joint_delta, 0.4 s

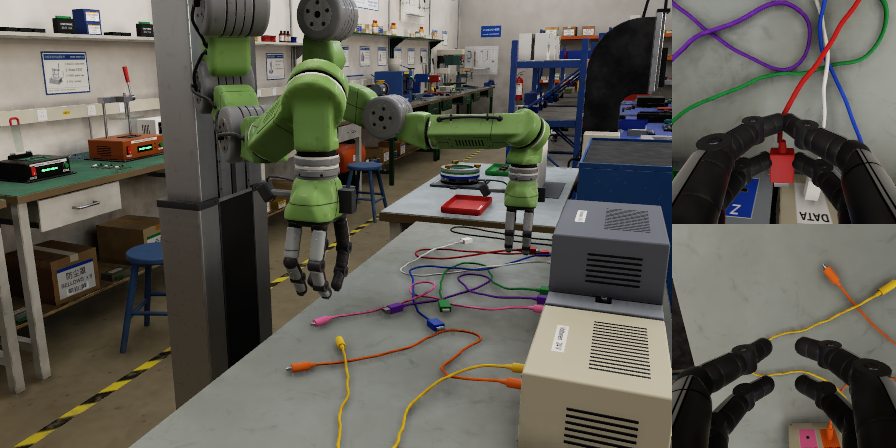R joints 41 -31 83 59 57 -144 -74, 359 -438 191, 0 -1 -100, 0 100 -1, 18, tips 18 -17 147, 18 17 147, -18 17 147, -18 -17 147. L joints 0 -5 63 34 38 -113 -47, 533 198 86, -1 -1 -100, -11 99 -1, 0, tips 18 4 146, 18 -6 146, -18 -17 146, -18 14 146. Torso joints 801. Base. Camera 723 -1170 487, -40 88 -25, 91 41 -2

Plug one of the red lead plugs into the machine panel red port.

R500501500499500500500499t500499500i500501500m500500500r500500500 L399560458458493525532500t500469477i500542467m500543472r500458472
